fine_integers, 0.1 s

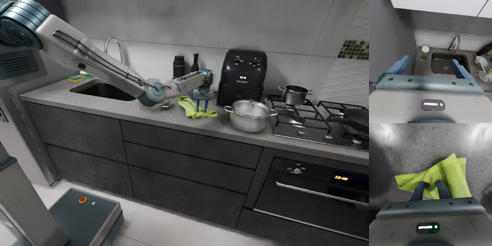R 568 -691 932, 0 0 -100, -21 98 0, 34. L 426 390 1566, 82 0 -58, 0 -100 0, 110. Camera -368 -835 1411, 82 22 -52, 28 -96 3
56819,-69069,93177,-3298,31216,42,3449,42617,38987,156587,-27859,17,-14416,11000

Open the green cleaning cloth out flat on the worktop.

56799,-69069,92914,-3266,31211,9,3449,42552,39000,156599,-27854,16,-14430,11000
